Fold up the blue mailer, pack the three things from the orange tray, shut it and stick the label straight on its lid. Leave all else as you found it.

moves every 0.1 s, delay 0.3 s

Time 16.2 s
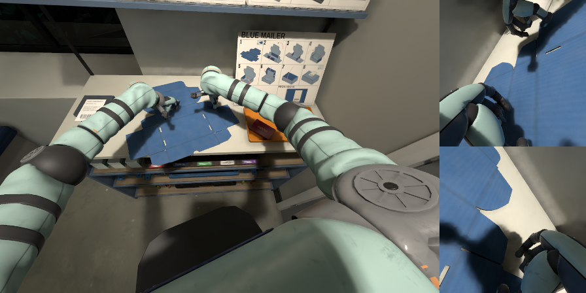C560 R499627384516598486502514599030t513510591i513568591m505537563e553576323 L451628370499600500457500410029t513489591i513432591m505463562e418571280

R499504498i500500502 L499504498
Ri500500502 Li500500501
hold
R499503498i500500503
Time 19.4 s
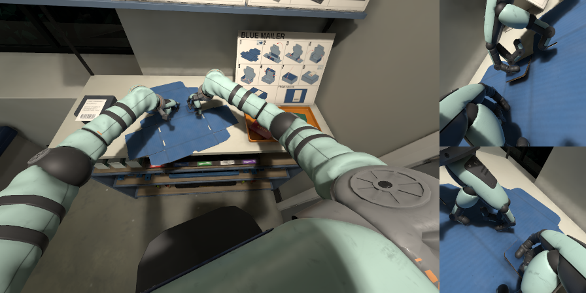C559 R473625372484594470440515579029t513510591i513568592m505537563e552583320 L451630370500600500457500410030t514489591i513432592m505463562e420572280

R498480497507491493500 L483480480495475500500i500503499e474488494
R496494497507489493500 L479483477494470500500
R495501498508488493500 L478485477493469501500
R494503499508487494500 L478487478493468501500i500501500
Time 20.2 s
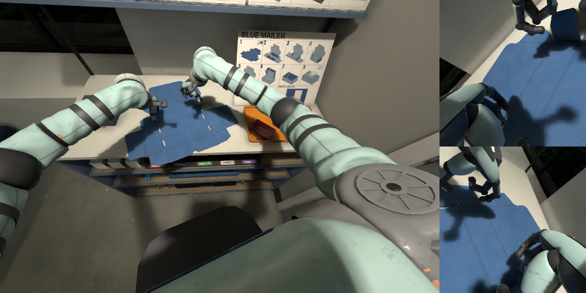C560 R473610372508599489424513564030t513510591i513568591m505537563e550574324 L438616356502599488521488403030t513490591i513432592m505463562e403565275

R486516504503480506500 L475503488496472507500
R489512502503484505500 L479502490496478506500
R493506500502491503500 L488500494497487504500
R498500499501497501500 L497499497
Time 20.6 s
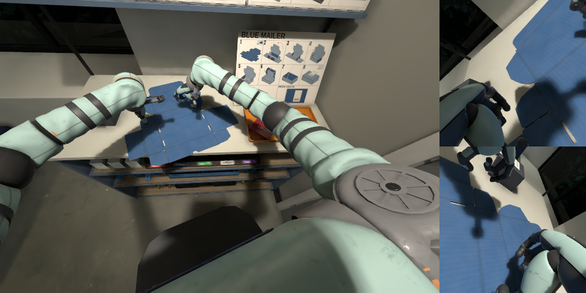C560 R466617375503600498408504538030t513510591i513568591m505537563e545577323 L426616350501598482564486424029t513490591i513432592m505463562e401563275

hold
hold
hold
hold
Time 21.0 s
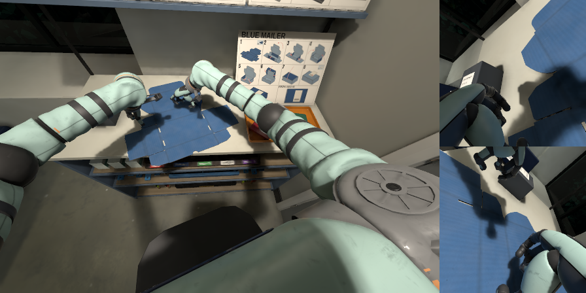C560 R463620375500600500404500527030t513510591i513568591m505537563e541578322 L421617348500598479576487436029t513490591i513432592m505463562e403562276

hold
R501498498
hold
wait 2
R500507499 L500509498
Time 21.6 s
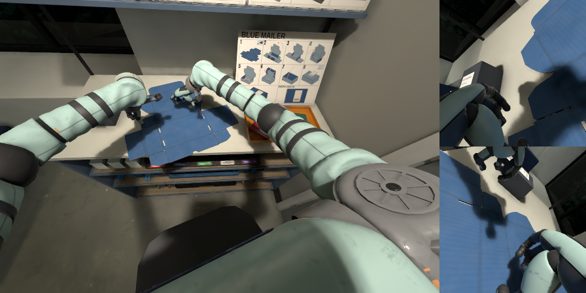C560 R464620375500600500404500527030t513510591i513568591m505537563e541578322 L421617348499598479576487436029t513490591i513432592m505463562e403562276

R499515498 L500519498
R499517498 L500521499
R499516498 L500519499
R500514498 L501514499
R501511498 L502508499
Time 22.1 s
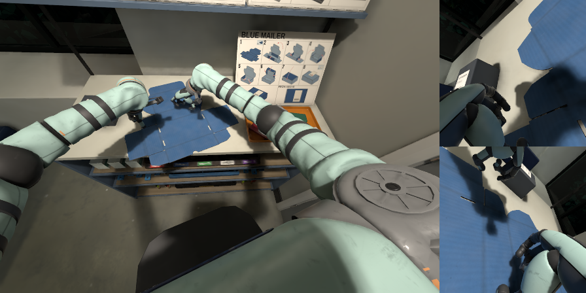C560 R463624375500600500404500527030t513510591i513568591m505537563e540579321 L421622348499598479576487436029t513490591i513432592m505463562e404565276

R501506498 L505503500
L507500502501499498500
L504499502505499488500
L501497501510500478500e472503482
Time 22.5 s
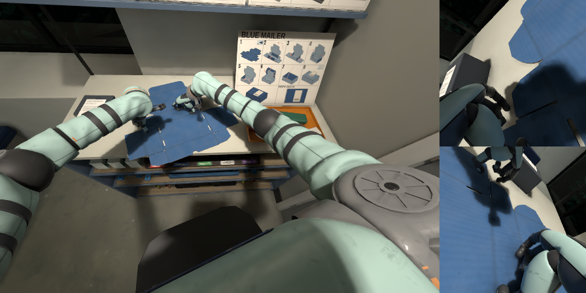C559 R463630375500600500404500527030t513510591i513568591m505537563e538581320 L421629348499598479576487436029t513490591i513432592m505463562e406568276

L500496500512501474500
Ri500500501 L499496499512501475500
Ri500500501 L499495499512500476500i501505499
L500494499511500478500
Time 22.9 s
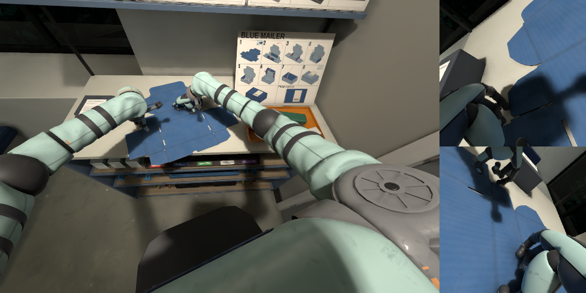C559 R463630376500600500404500527029t512511590i513568591m505537563e537581321 L423629350516598486573479436031t513490591i512429592m505463562e401569273

Rt502500500 L501493500507500485500i501506499
L503491500503500492500
L505489501i501505500
Ri500501501 L507487502
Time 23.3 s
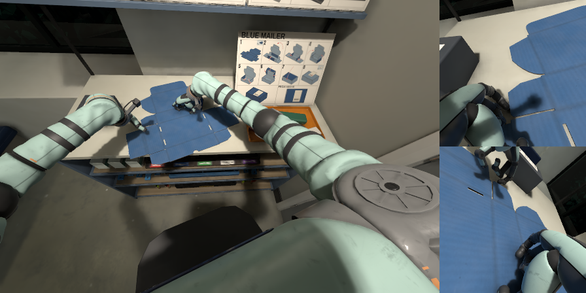C559 R463630376500600500404500527029t512510591i513567591m505537563e538581321 L423627350550586503563466430031t513489591i513430591m505463562e390574262

Rt503500500 L510484503500501500500
Ri500502501 L514483505500502500500
L520485507501504501500
L522487509503507502500i500499501
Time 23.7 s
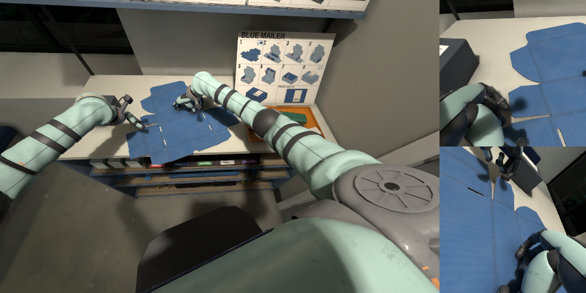C559 R463630376500600500404500527029t512510591i513567591m505537563e538581321 L424622350556583506561463430030t513489591i513432591m505463562e389573261

L522491510504512505500i499497501
Ri499501501 L522496509505515507500
L522501509505516508500
L522507509504516509500
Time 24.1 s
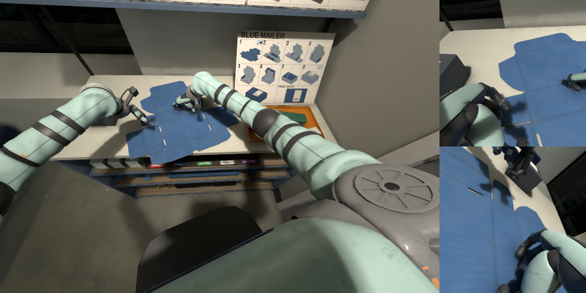C559 R463630376500600500404500527029t513511590i513568591m505537563e537581320 L432615353556583504557466425028t513490591i514435591m505463562e391571264

L519513508504516509500
Rt503499501i499502502 L515518507503516509500
L511521505503515508500
R500503499 L507517503502513506500
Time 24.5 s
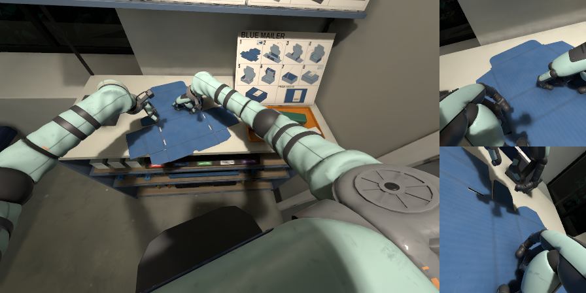C559 R463630376500600500404500527029t512511590i513568591m505537563e538581320 L441617357545589498540477411029t513490591i513432592m505463562e398571270

R500496499 L502491500500507505500
R501488497500500500500 L497463497499501506500e492477505
R505481488t500500499 L493455485497495508500
R511479475t498500500i500499499 L490460471496489510500
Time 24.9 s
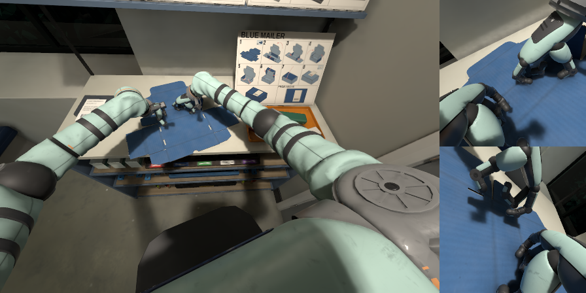C559 R463630376500600500404500527029t513511591i513568591m505537563e537581320 L446625359533594492521485403029t513489591i513432592m505463562e404574273

R518482461t498500499 L487474455495483513500
R523486452 L486489444494478515500
R524491450 L489502439493477514500
R523495451i500500499 L495511438492478512500
